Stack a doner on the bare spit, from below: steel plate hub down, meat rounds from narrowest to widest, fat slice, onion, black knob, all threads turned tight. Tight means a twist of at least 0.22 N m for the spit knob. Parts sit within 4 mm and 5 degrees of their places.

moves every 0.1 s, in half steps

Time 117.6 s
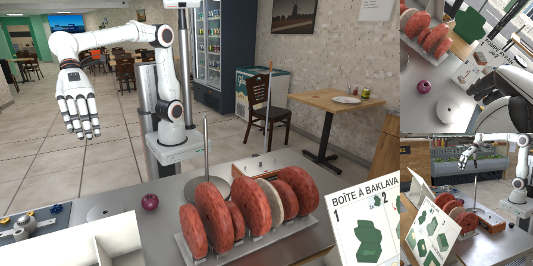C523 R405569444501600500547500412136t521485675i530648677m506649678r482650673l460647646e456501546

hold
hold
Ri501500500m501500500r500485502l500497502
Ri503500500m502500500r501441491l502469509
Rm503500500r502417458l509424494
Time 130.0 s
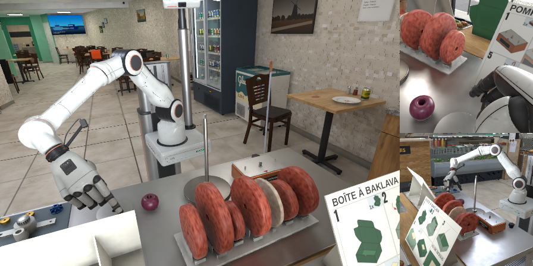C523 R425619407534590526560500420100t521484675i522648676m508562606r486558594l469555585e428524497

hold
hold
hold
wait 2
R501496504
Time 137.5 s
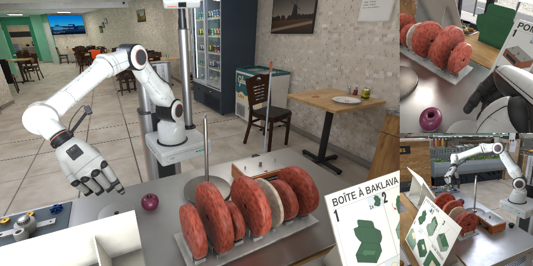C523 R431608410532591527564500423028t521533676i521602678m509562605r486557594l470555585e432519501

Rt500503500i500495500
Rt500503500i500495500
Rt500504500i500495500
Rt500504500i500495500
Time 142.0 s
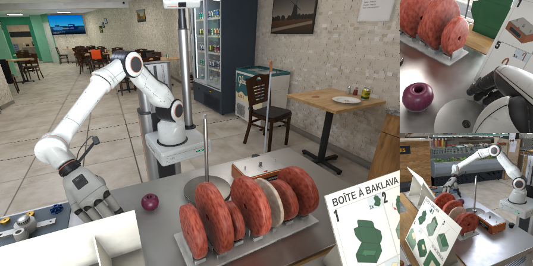C523 R429633405533593518560494420136t521484675i529649677m506649678r482649673l461645647e428525495

hold
R502498502500500500500t500507501i500494501m500497499r500498500l500497502
Rt500512501i500488501m500492499r500492500l500493504
Rt500515501i500486501m500488500r500489500l500491505
Rt500513500i501488500m500487500r500489500l500491504
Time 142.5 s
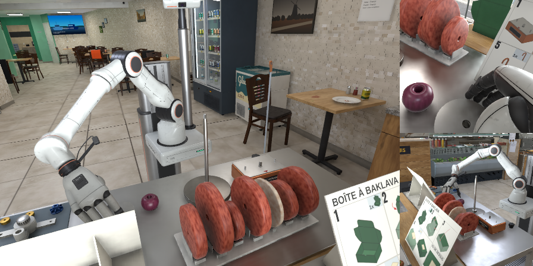C523 R429633406533593518560494420120t522497677i529636678m506641677r482641673l461638651e428525495

Rt500512500i500489500m500487501r500489500l500491504
Rt500499500i500501500m499488500r500489500l500493503
Rm499494500r500488500l501491502
Rt500517501i500493501m500500499r500495500l501500500
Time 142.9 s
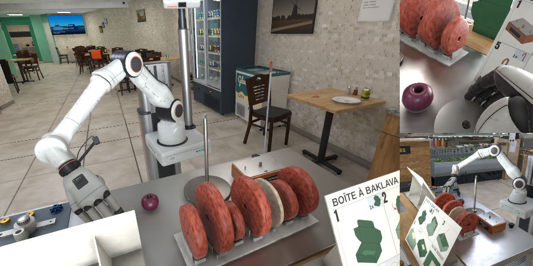C523 R429633405533593517560494420111t522498676i530633678m505628678r483629673l461626655e428525495

Rt501532500i500485501m501498500r499500500l500503499
Rt501540498i500482500m501493500r499502500
Rt502535498i499480500m501489499r499501500
Ri499478500r499500500
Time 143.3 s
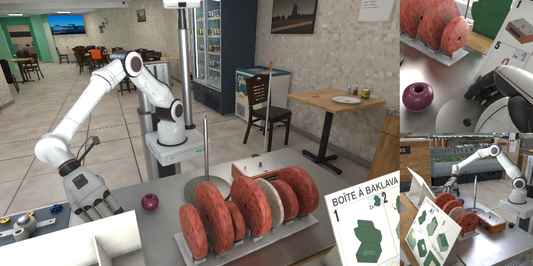C523 R429633406533593517560493420105t520506677i530634678m506632678r483628672l461627655e428525495

Ri499477501
Rt503532498
hold
R500496500
R500488502
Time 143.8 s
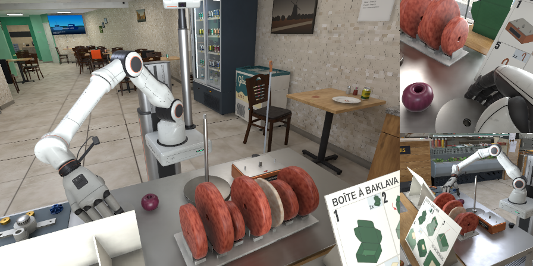C523 R429633405533593517560494420105t521506677i530634678m506631678r482628672l461627655e428525495

R502478502
R502470502i499478501m501489500r500498500
R502468502
R500468502
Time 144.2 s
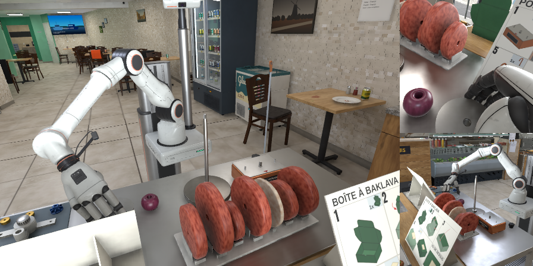C523 R429628406533593518560494420105t521506677i530634678m506632678r482627672l461627655e429523497

R500472502
R502482502
R502492502
hold
Rt504531498i498478501
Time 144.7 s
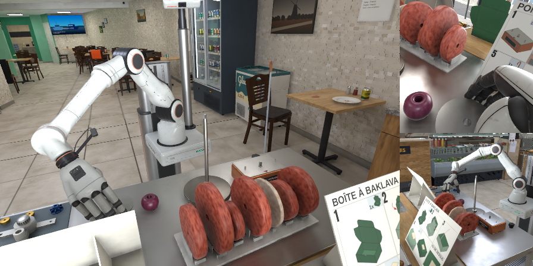C523 R429626405533593518560494420105t521506677i530634678m506632678r482626672l461627655e429523498

R502490502
R502474502
R502452502
R509428507500496500500
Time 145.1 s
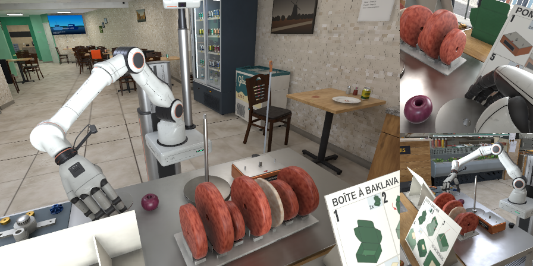C523 R429621405533593518560494420105t522506677i529634677m506631678r482626672l461627655e430521499

R521412511500494500500
R540408518500488500500t501531498
R555410526500484500500
R567416529500480500500
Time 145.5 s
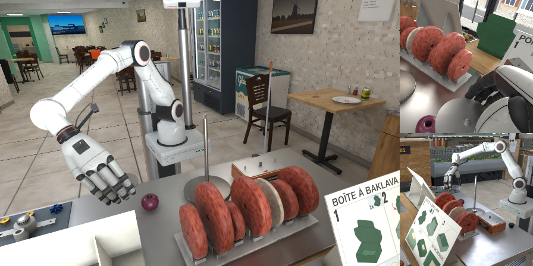C523 R437603409531593520566494425105t522506676i529634677m506631678r482626672l461627655e436515505

R572418532502478500500
R574422533502478498500
R574422533502478498500
R574422533502478498500
